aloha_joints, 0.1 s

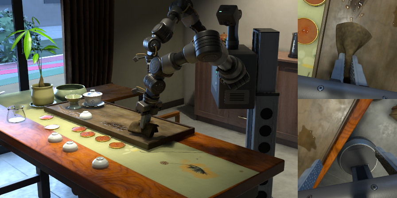R joints 144 -11 -129 97 -31 47 -156, 455 41 167, 0 0 -100, 0 -100 0, 110. L joints -34 126 22 120 -41 14 103, 479 386 65, 23 -23 -95, -70 -71 1, 13. Torso joints 538. Camera 378 2146 651, 4 -97 -26, -100 -4 -1
[-0.600, 2.203, 0.382, 2.090, -0.709, 0.237, 1.791, 0.12, 2.505, -0.200, -2.257, 1.687, -0.549, 0.812, -2.717, 1.00, 0.538]

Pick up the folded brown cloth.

[-0.588, 2.258, 0.448, 2.156, -0.689, 0.246, 1.898, 0.06, 2.504, -0.201, -2.258, 1.684, -0.549, 0.813, -2.718, 1.00, 0.538]
